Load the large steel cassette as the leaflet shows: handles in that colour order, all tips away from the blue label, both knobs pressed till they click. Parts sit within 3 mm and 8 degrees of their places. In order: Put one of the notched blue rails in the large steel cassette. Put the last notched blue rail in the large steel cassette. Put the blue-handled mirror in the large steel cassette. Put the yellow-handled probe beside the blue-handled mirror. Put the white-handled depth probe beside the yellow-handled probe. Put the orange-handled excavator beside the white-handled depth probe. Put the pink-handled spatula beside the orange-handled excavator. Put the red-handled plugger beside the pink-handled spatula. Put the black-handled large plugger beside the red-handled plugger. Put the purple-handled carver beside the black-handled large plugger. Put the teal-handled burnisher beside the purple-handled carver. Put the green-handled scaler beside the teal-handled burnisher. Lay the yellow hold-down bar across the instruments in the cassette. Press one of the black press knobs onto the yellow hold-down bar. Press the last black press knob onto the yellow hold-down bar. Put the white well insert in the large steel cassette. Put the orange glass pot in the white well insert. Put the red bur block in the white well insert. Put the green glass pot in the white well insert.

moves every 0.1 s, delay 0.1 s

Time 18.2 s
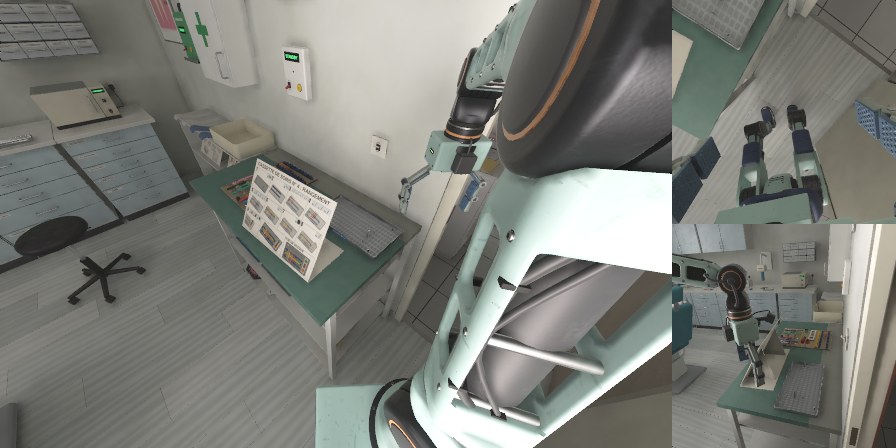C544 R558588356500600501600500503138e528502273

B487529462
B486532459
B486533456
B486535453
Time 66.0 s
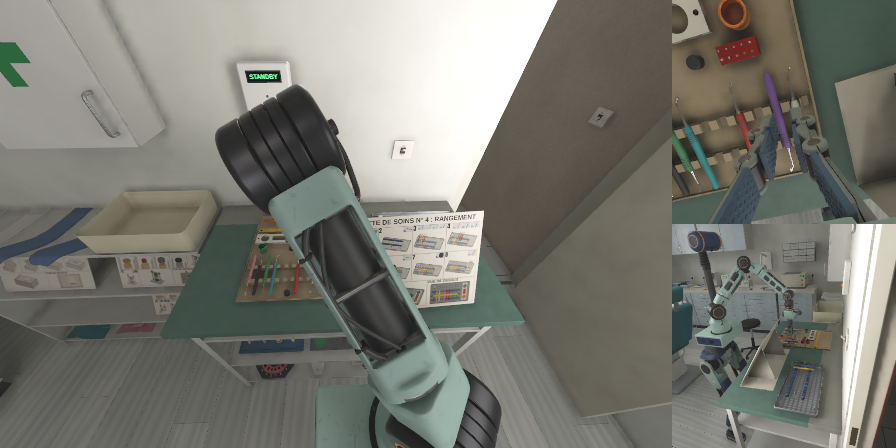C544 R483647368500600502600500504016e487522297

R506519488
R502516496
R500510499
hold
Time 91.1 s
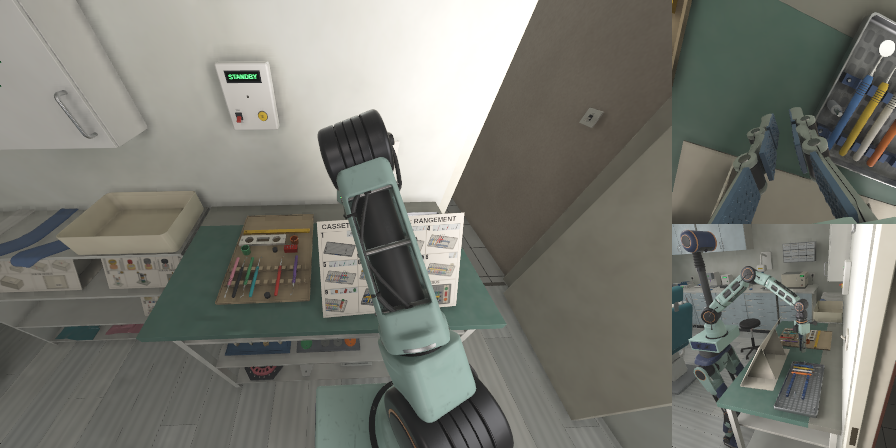C544 R508647402500600501567499574016e504535323

R457499487500468500500
R458499487500467500500
R460500487499468500500
R459500487499468501500
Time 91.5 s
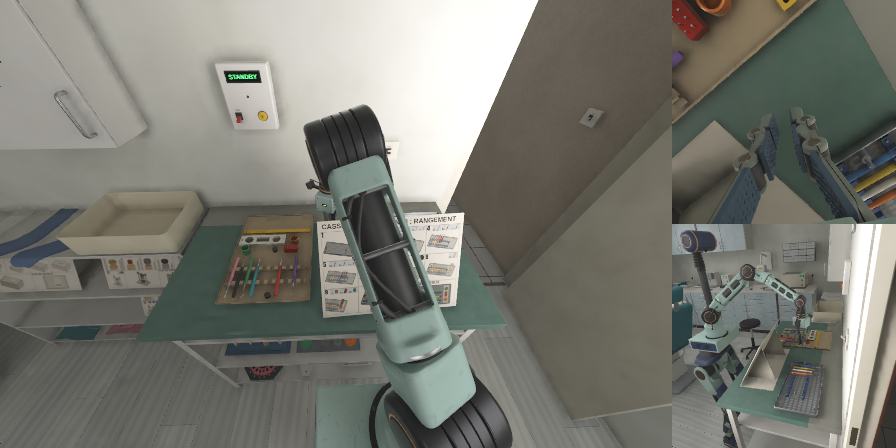C544 R492647397501600501530499595016e501533320

R460500486500468501500e490498493
R461499486500468500500
R461500485500468500500
R460501485499467500500
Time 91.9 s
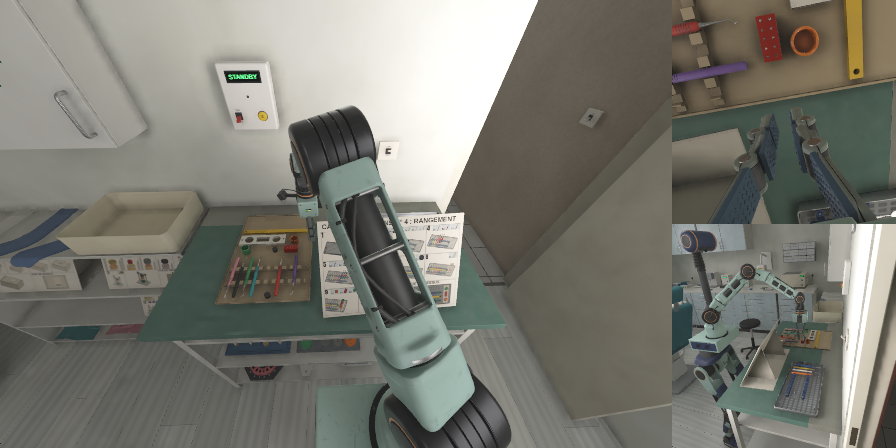C544 R472647390500600501476499597016e496532317

R460500484500467500500
R459500483500468500500
R459500482500468500500
R458501482499468500500
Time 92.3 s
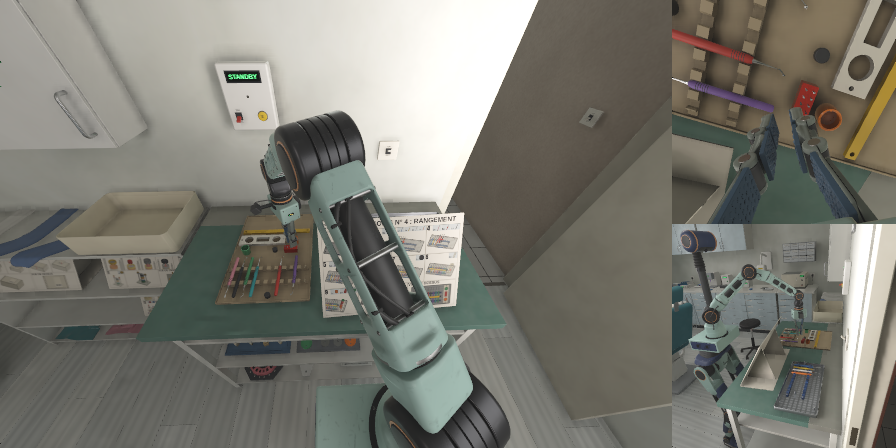C544 R454647382500600501432500574016e492533315

R456501480499468500500
R454502478500468500500e483507495
R451502476500468501500e481509494
R448503475500468501500e480512495
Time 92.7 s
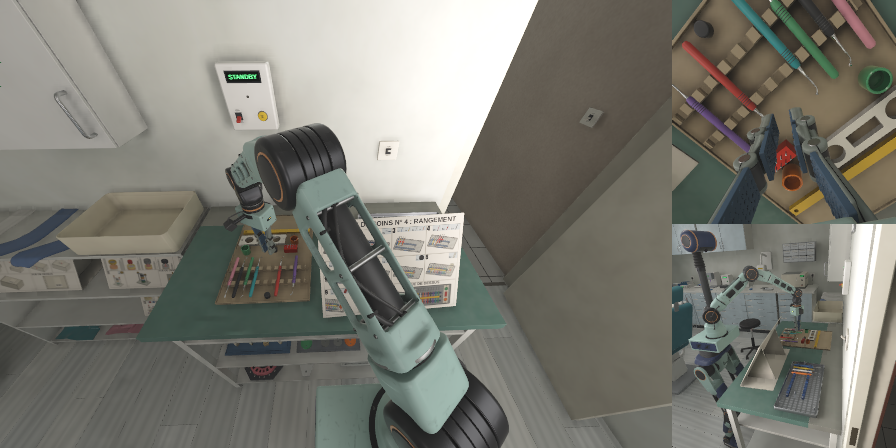C544 R437648374501600501408500539016e487536314

R451504476500473500500e479515496
R453505478500478500500e479517496
R461508481500485500500e480517496
R469510485500491501500
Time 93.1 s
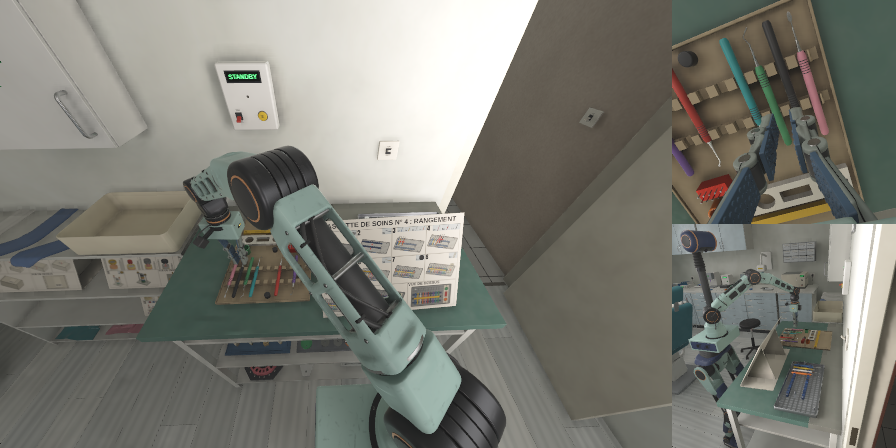C544 R414650363501600500400501500016e476544312

R481512491
R491512495
R497508499
hold
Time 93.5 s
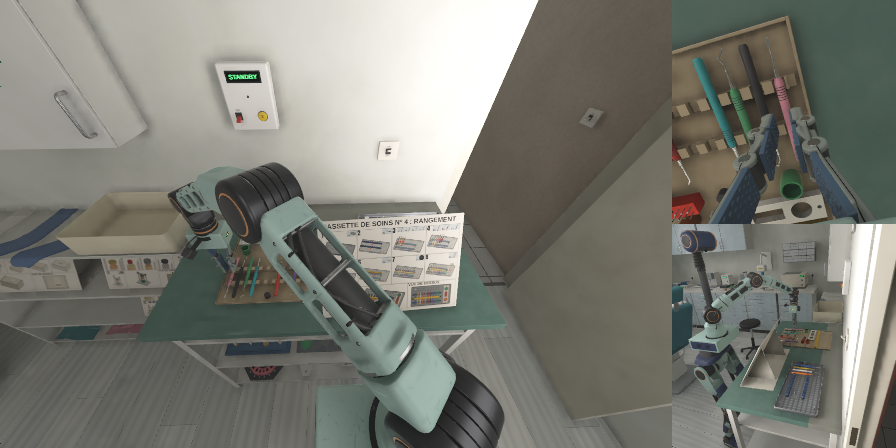C544 R409654361500600500400500497016e473548311

R500500500
hold
R500501500
R499504499
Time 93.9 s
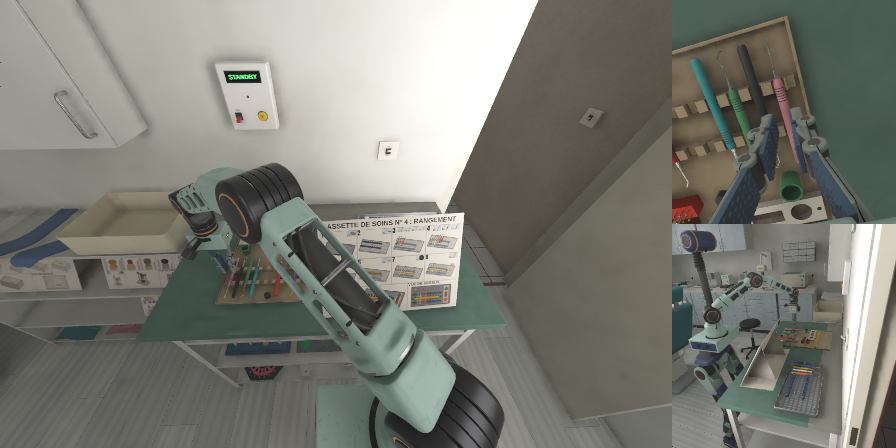C544 R409655361500600500400500497016e473548311

R498509498
R498513498
R499515499
R500512500
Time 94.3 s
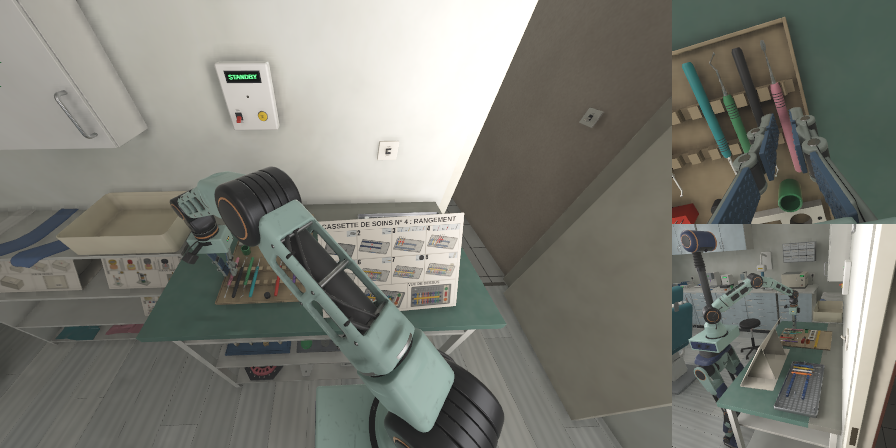C544 R408660360500600500400500497016e471551312

R500509500
hold
R500502500
R500500500500500501491
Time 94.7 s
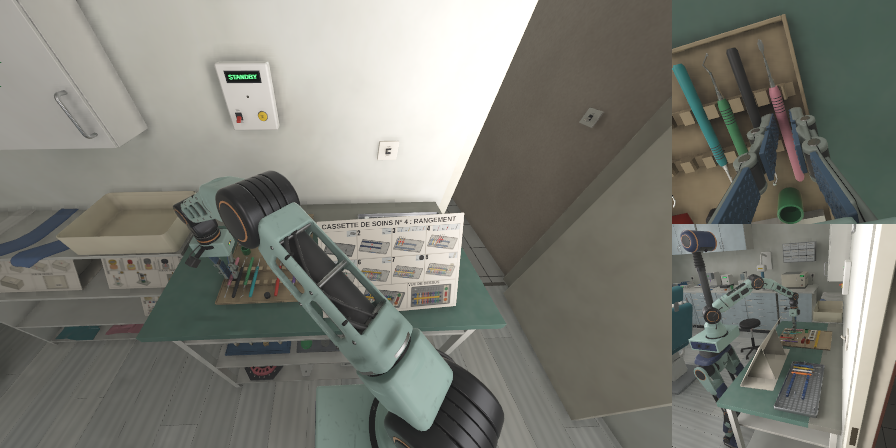C544 R408662360500600500400500497016e471552312

hold
hold
hold
hold
R500500500500500500497
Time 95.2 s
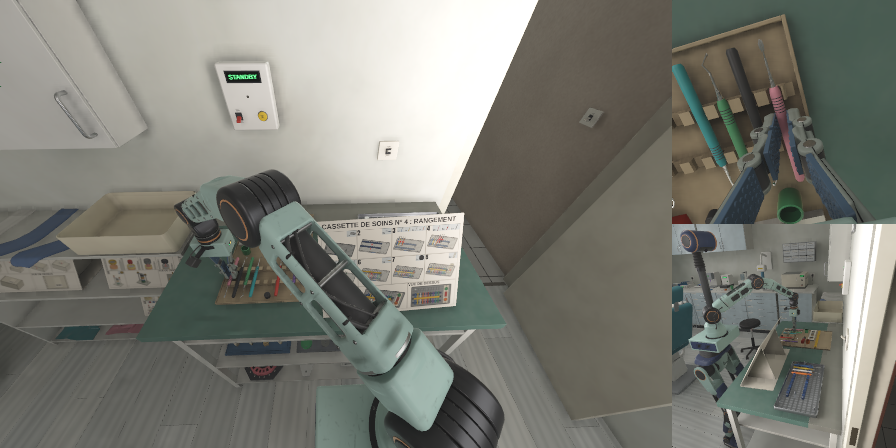C544 R408662360499600500400499497010e471551313

R500500500500500500497
R500500500500500500497
R500500500500500500497
R500500500500500500497
R500500500500500500497
R500500500500500500497
R500500500500500500497
R500500500500500500497
R500500500500500500497
R500500500500500500497
R500499500500500500497
R500492500500500500497
R502484501500501500497
R511477506500503500497
R522474511500505500497
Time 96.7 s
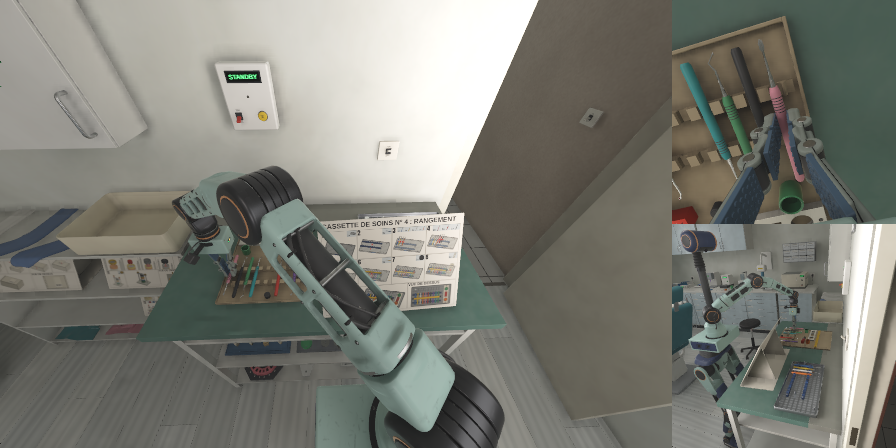C544 R410656361499600501400499499010e474548312

R537477518499513500497
R548483523499521499500
R554490527499527499497e522482503
R554494526500530500497
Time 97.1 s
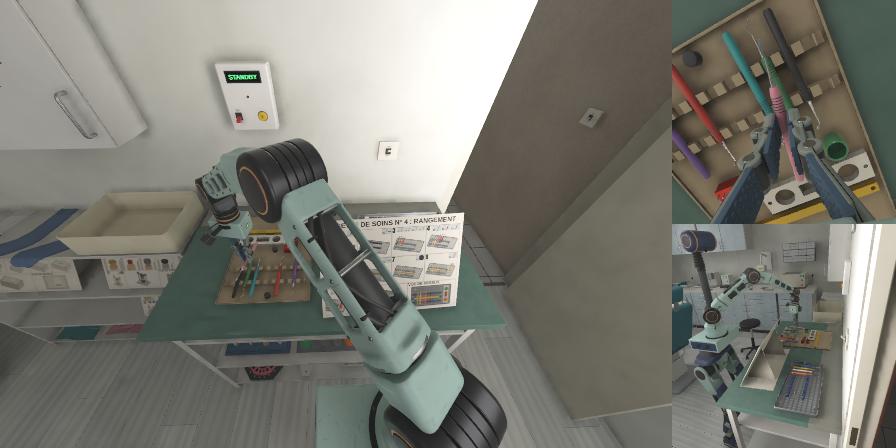C544 R429649370499600500404499527010e483538313

R553497525500532500500
R550498524500533499497
R547499522499533499497
R546499521500533499497
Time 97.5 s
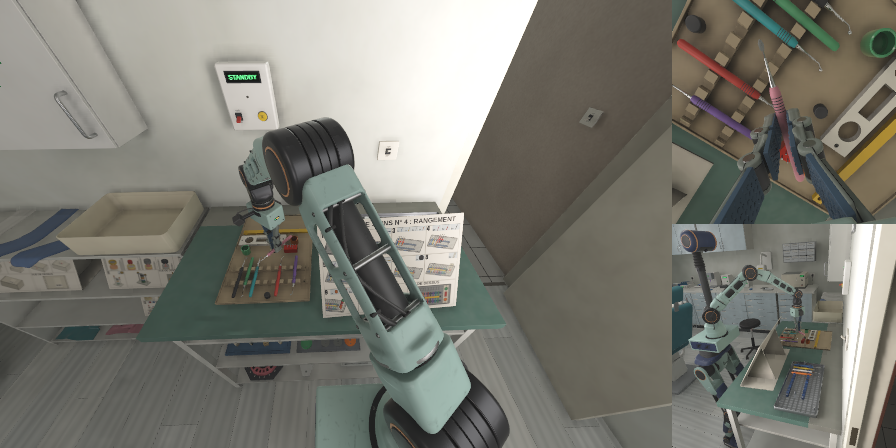C544 R451648381499600500428499569010e492534315

R546499520500533499500
R543499518500532500500
R543500517500533500497e508498503
R542500516500532499500
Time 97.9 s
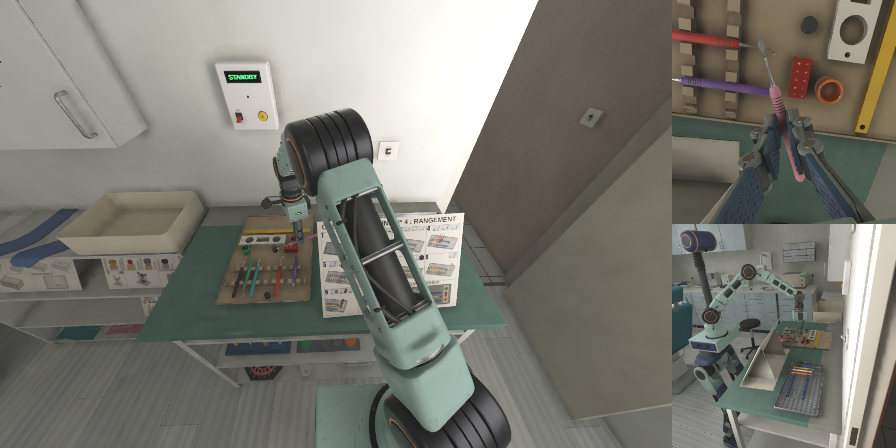C544 R468647388499600500464500593010e496533317

R542500516500532499500
R543500516501533499500
R543500515501533500500
R542500513500532500500
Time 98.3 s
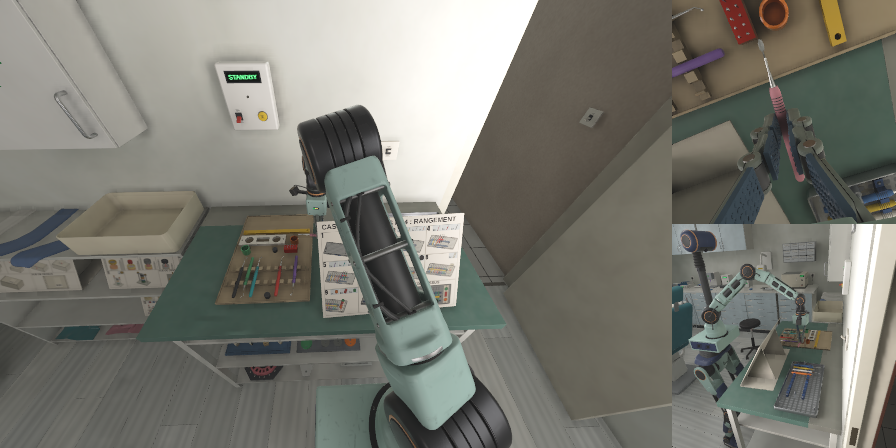C544 R489647395500600501518499598010e501533319

R544501513500533500497
R545501514500533500497
R547501514500533499500e509507510
R547501514500532499497e509509511
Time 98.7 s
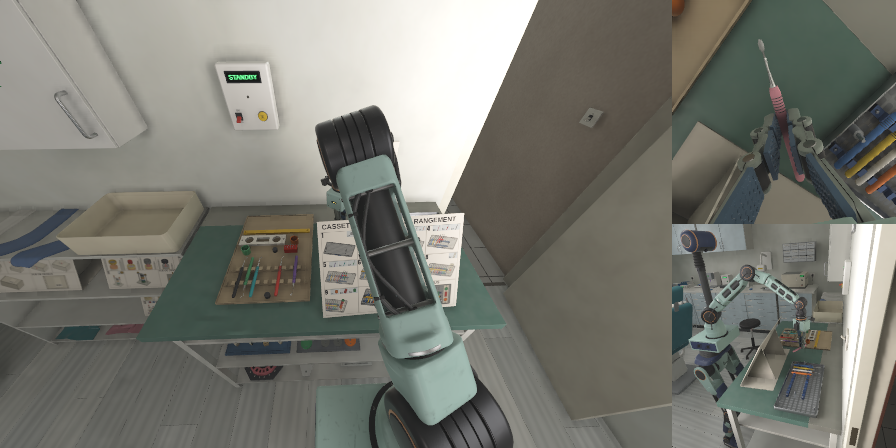C544 R508648401500600500563500577010e506535324

R550501515501532500497e512510512
R553501515501532500497
R555502516500532500497
R556503517500531500497
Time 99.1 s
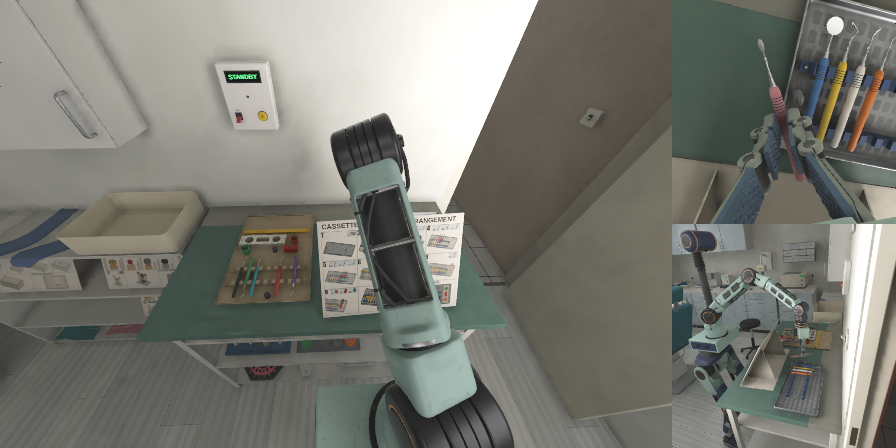C544 R531648408500600501592500538010e513540330

R555505516500526499497
R551507514501521499500
R541510512501515500500
R532513509501509500500
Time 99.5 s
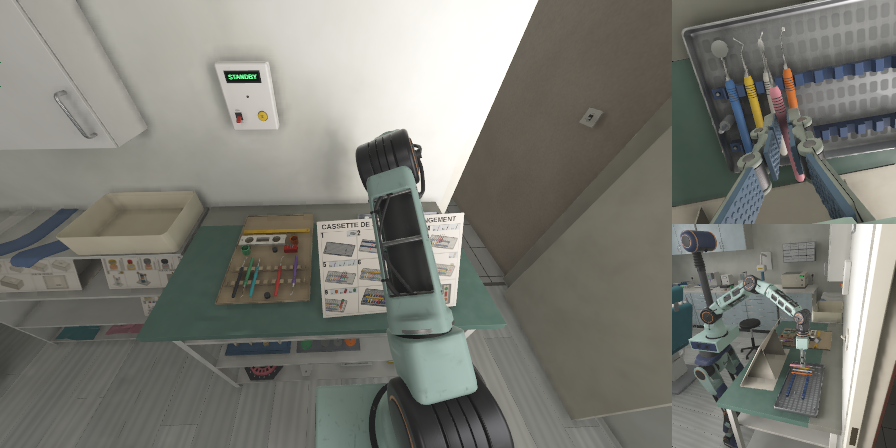C544 R553651414500600500600500506010e523549337

R519515506
R507515503
R501509501
hold
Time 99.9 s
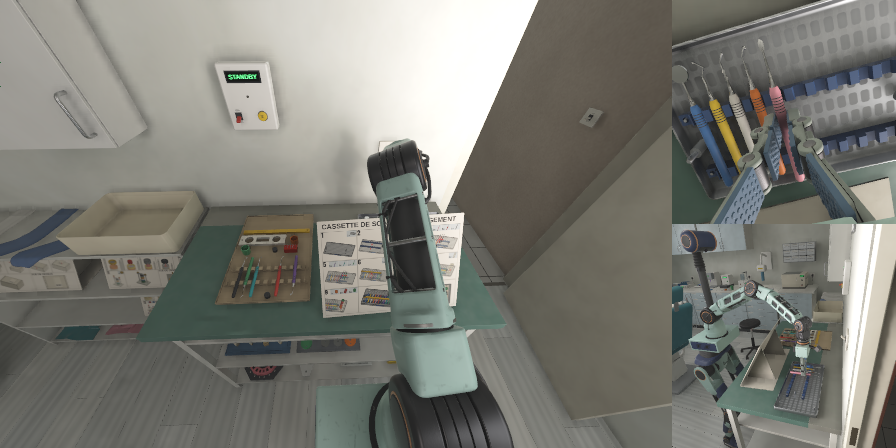C544 R558657415500600501600499503010e527553339

hold
hold
R500503500
R500506500500501500500
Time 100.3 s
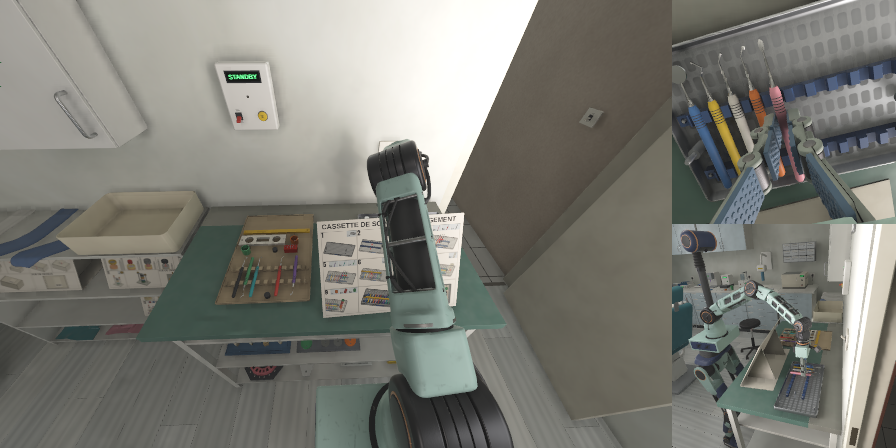C544 R558657415501600501600499504010e527553339

R500508500
R500507500
R500506500
R500505500500500500510
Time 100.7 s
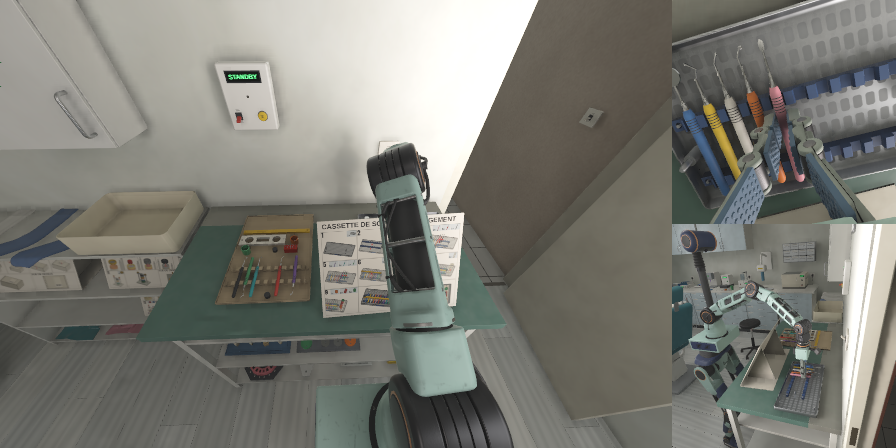C544 R558660415500600501600499503010e527555340

R500503500500500500503
hold
hold
hold
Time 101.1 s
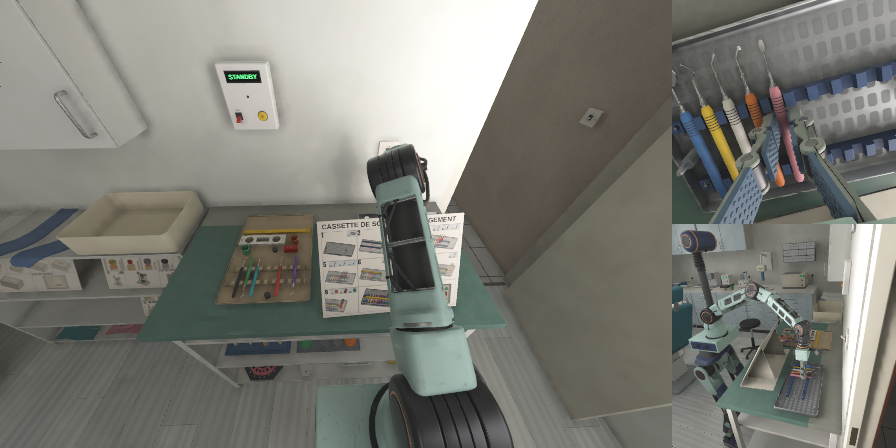C544 R558661415500600501600499503013e527555340

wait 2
R500492499e497497499
R498484499e495492496
R488477498e491486493
R476476495e484482490
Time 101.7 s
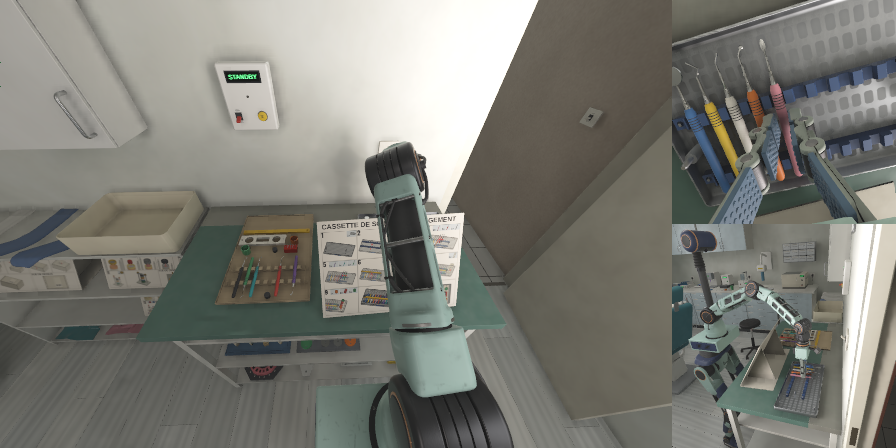C544 R557657415500600501600500503013e525552339

R460479491e475480486
R449485489500500500503e470482485
R441491489
R440494488
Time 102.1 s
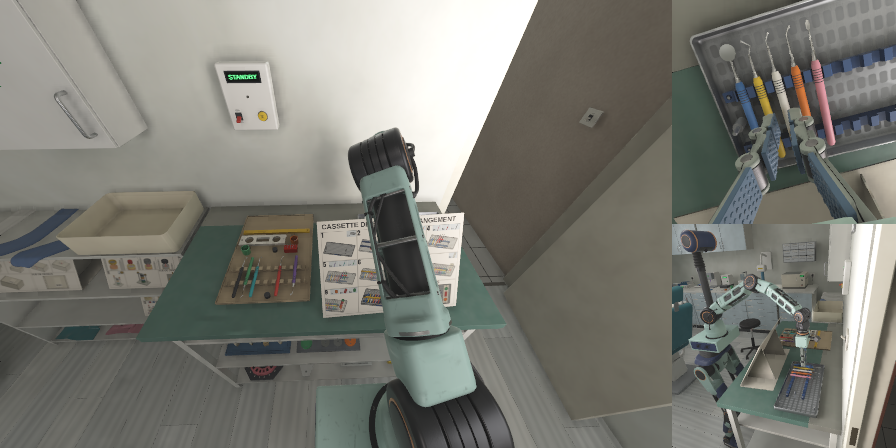C544 R539649411500600502600500503015e512543332

R441497488
R441498488
R440499488499499501500
R440499487e472500487
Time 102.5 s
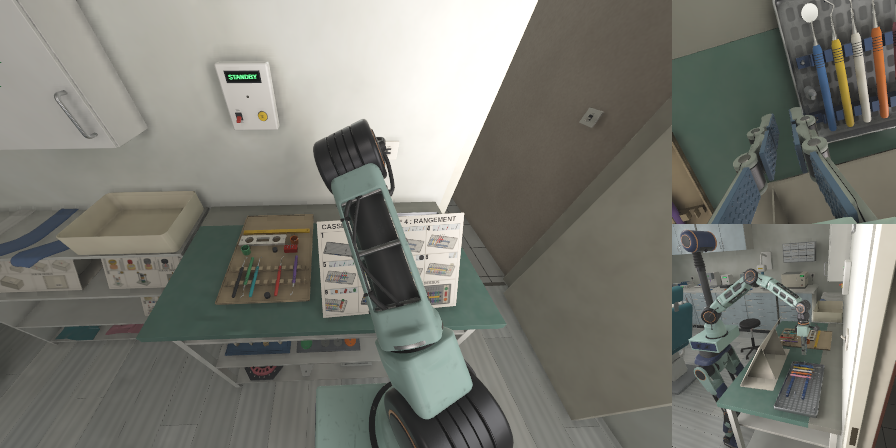C544 R513647406500600502600500503016e500540325

R441499486
R441500484
R442500480
R445500476
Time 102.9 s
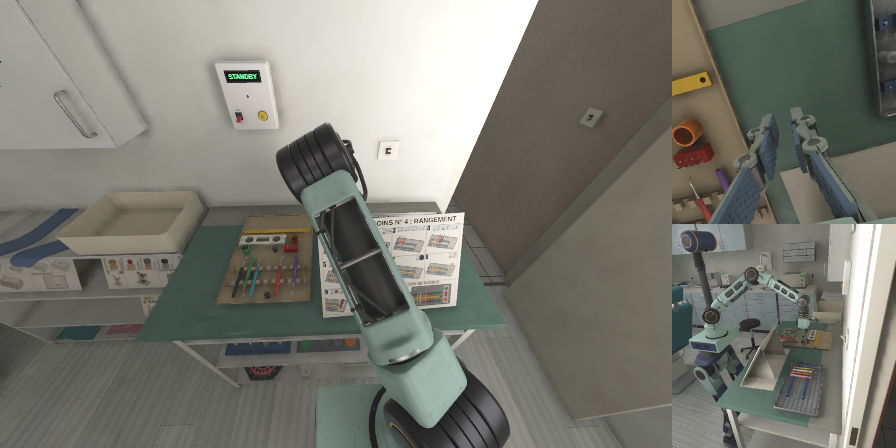C544 R487647400500600501600500503016e489539318

R447500470
R451500465e478492474
R457501457e480489470
R463502453499500501500e485486468
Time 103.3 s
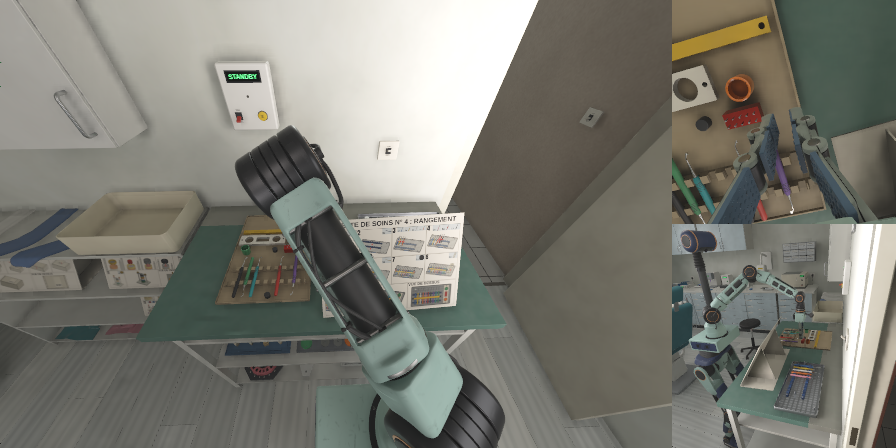C544 R465647386500600501600500503016e479536306

R471504452
R475505455
R479508462
R484511471
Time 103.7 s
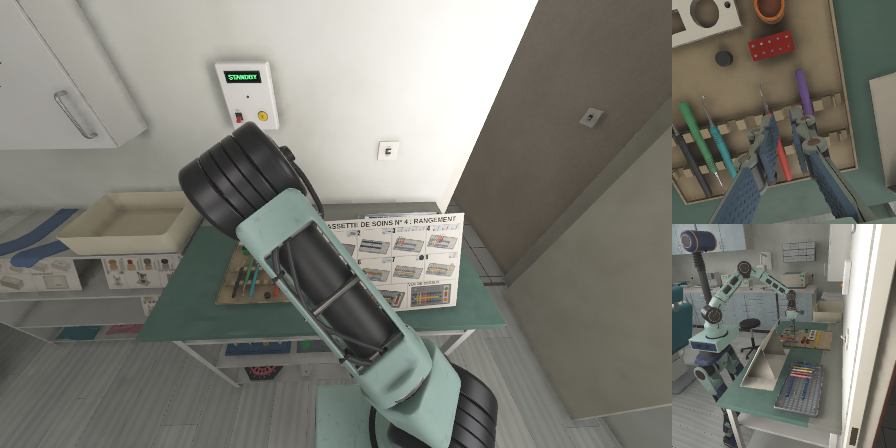C544 R452649367499600501600501503016e475530295

R490513482
R496513492
R499509498
hold
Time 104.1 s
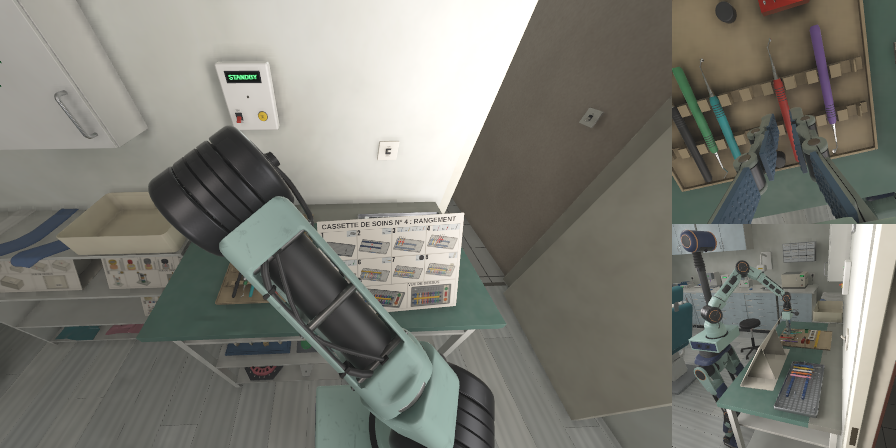C544 R449654360499600501600501503016e473531293

hold
hold
R501504501
R501509502500500499500
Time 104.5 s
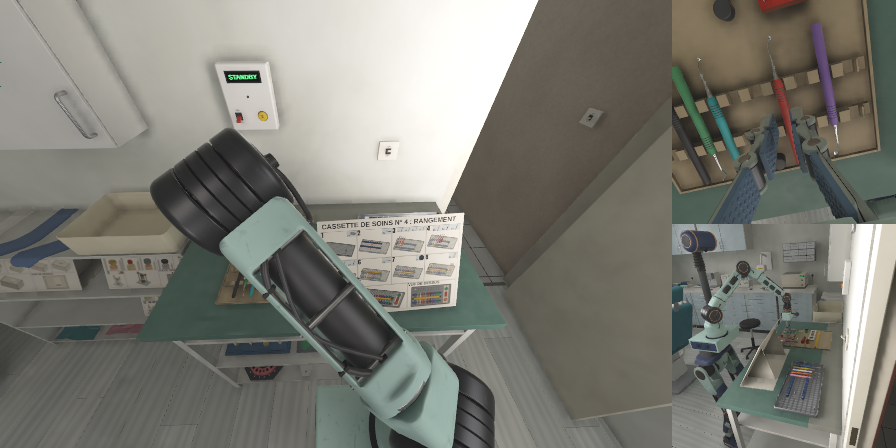C544 R449655360499600500600501503016e473532293

R501513501
R500514501
R501512500
R500509500
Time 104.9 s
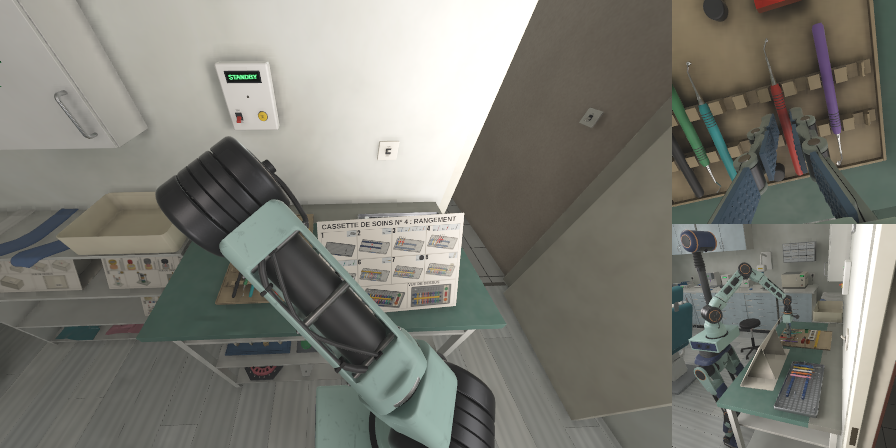C544 R449661360500600500600500503016e472535295

R500505500
hold
hold
R500499500500500500491
hold
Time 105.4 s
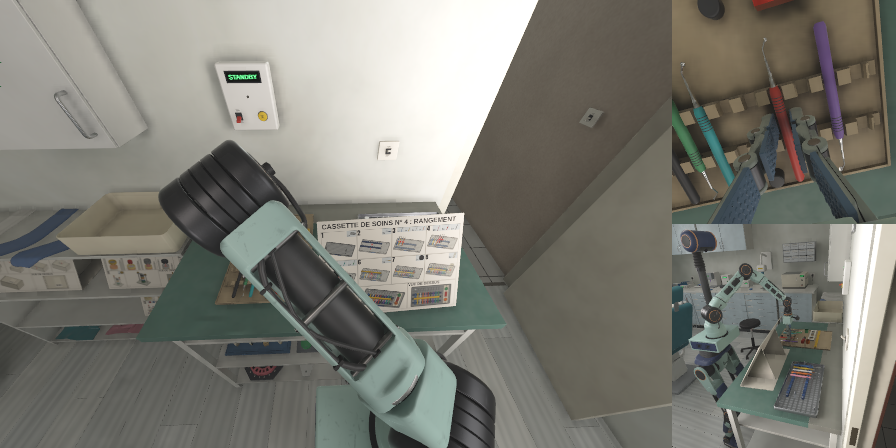C544 R449662360500600500600500503016e471535296

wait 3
R500500500500500500497
R500500500500500500497
R500500500500500500497
R500500500500500500497
R500500500500500500497
R500500500500500500497
R500500500500500500497
R500500500500500500497
R500500500500500500497
R500499500500500500497
R500492500500500500497
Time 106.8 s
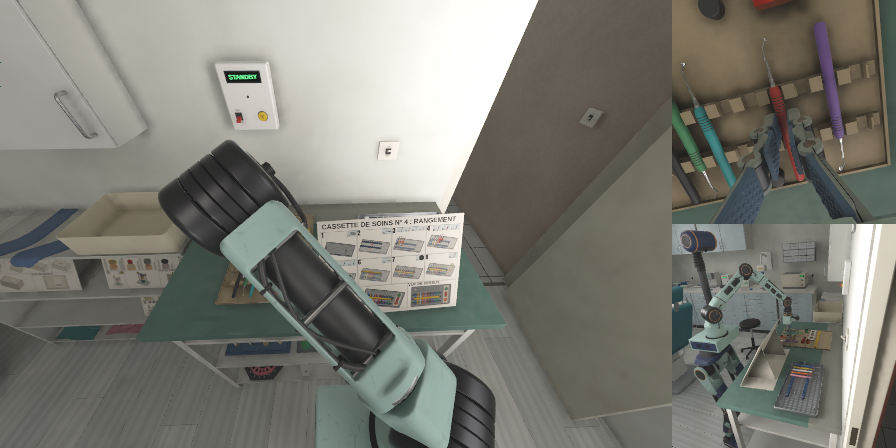C544 R449662360500600500600500503010e471535296

R501483502500500500497
R507475511500500500497
R513472522e508494504
R522477536
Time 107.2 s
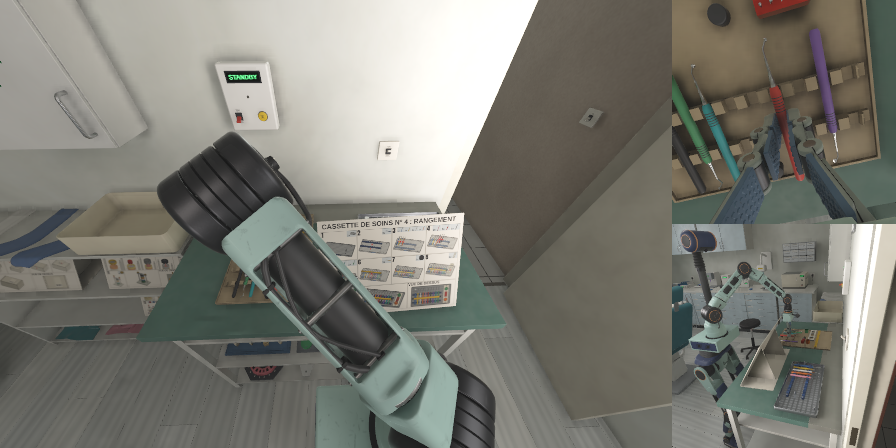C544 R451654364500600501600500503010e474532296

R529484547
R533492553
R535496553
R540498548
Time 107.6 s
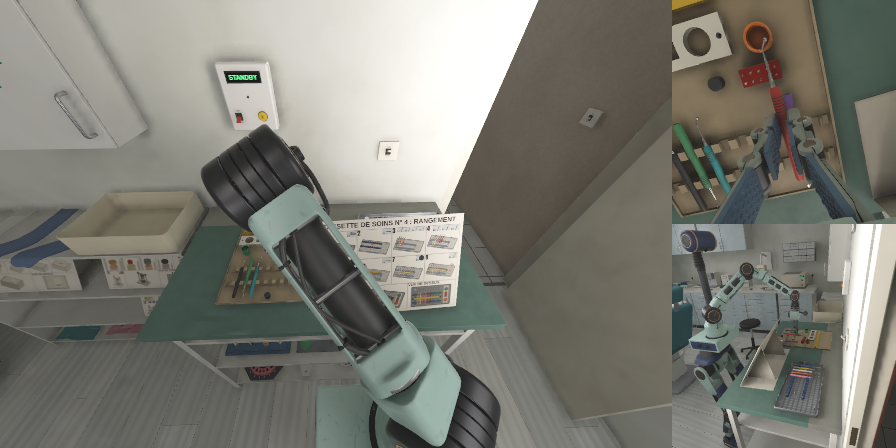C544 R464648384500600499600500503010e481537309

R545498544
R550499538e520512526
R555500532
R558501524
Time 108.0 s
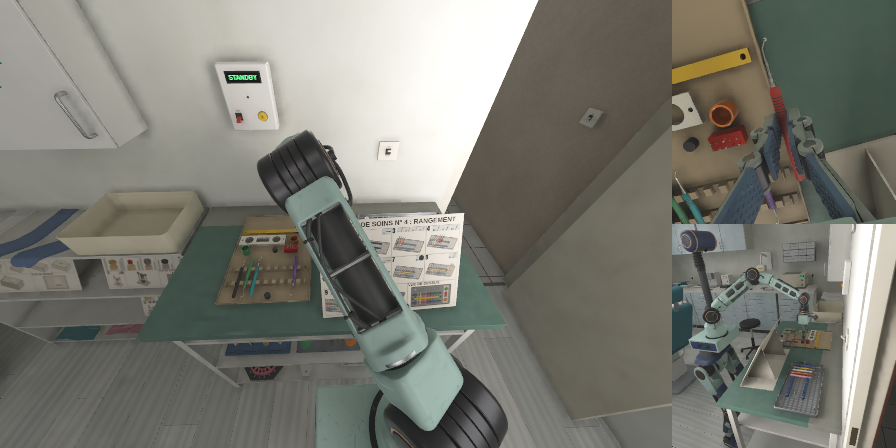C544 R481647400500600500600500503010e487542319

R560501519
R562501514
R562501510
R563500509e527502511
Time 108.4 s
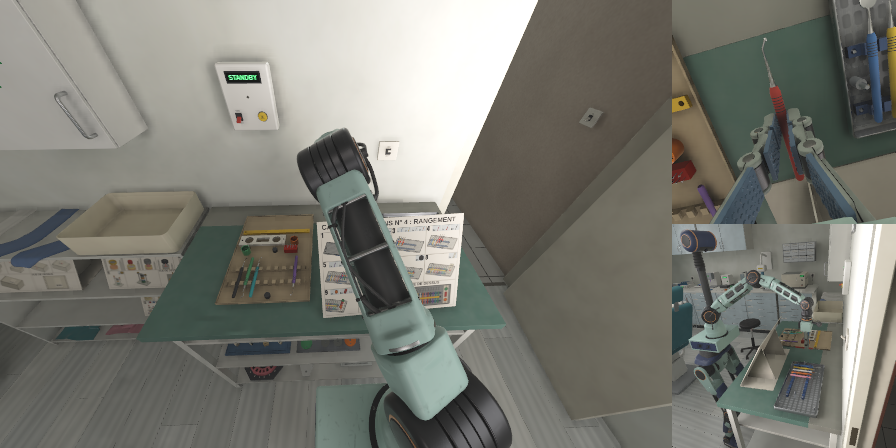C544 R511648409500600500600500503010e503543329

R563501508e527505512
R563502507e529506512
R563503508
R559505507
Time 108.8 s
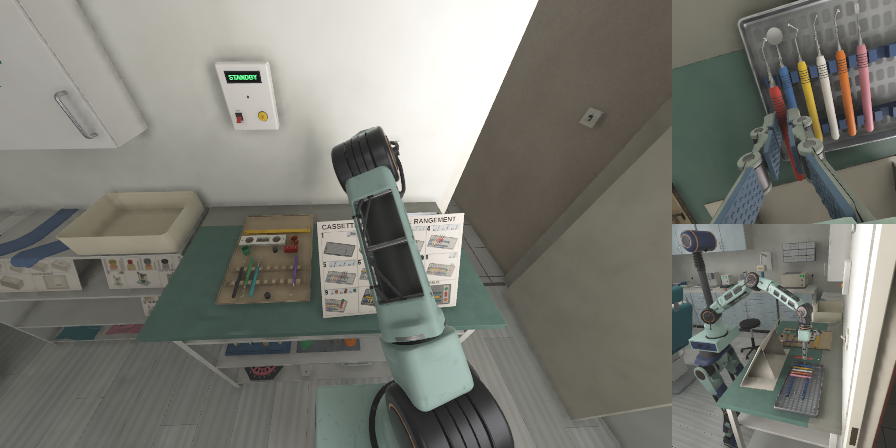C544 R538648412500600500600500503010e516546335

R555507507501500499500
R546510506
R536513505
R520516503
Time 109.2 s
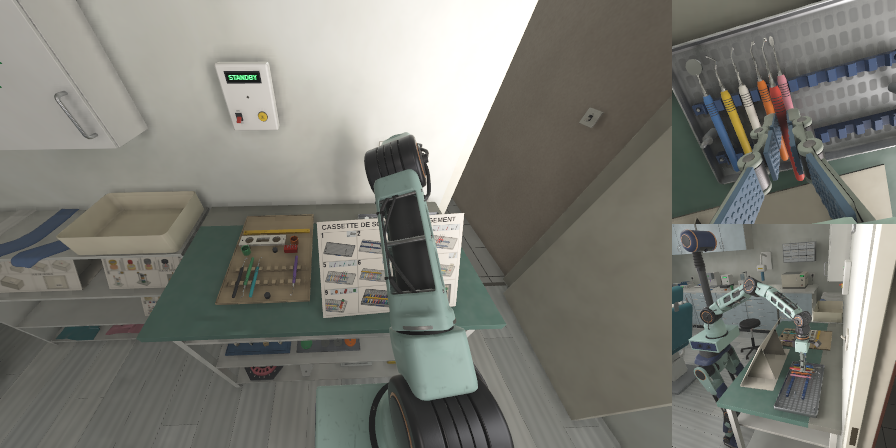C544 R560652415500600500600500503010e528552339

R508515501
R501509500
hold
R500500500
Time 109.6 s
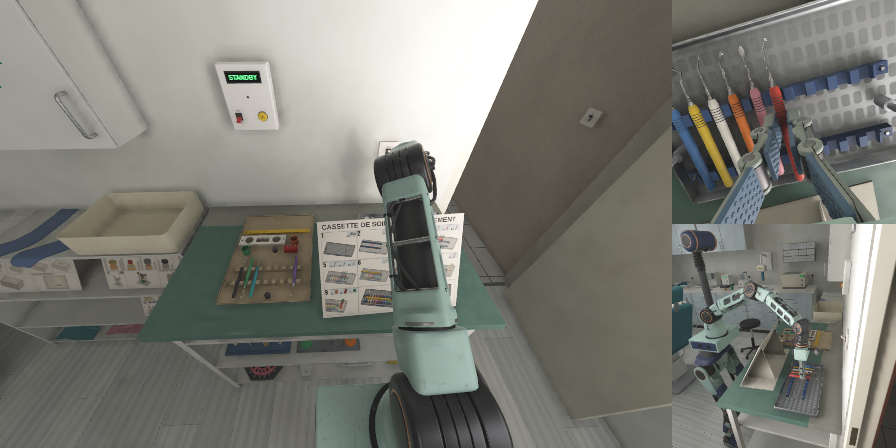C544 R564657415500600501600499503010e530554340

hold
R500500500
hold
R500501500
R500504501
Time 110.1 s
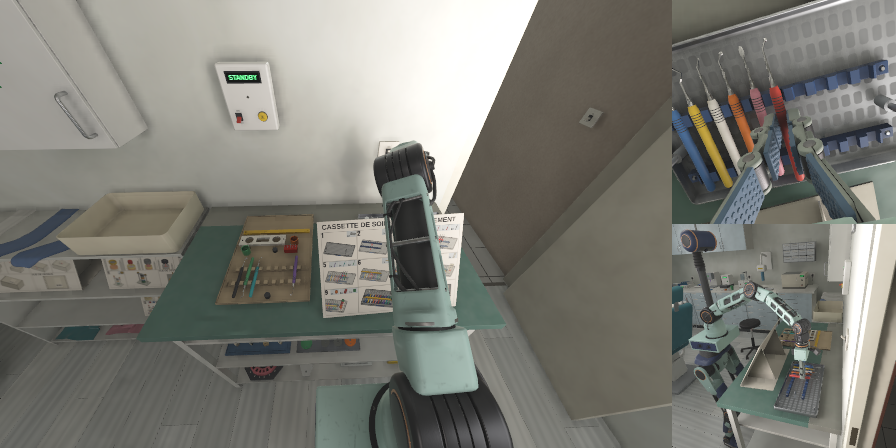C544 R564657415501600501600499503010e530554340

R500507501
R500508500
R500507500
R500506500
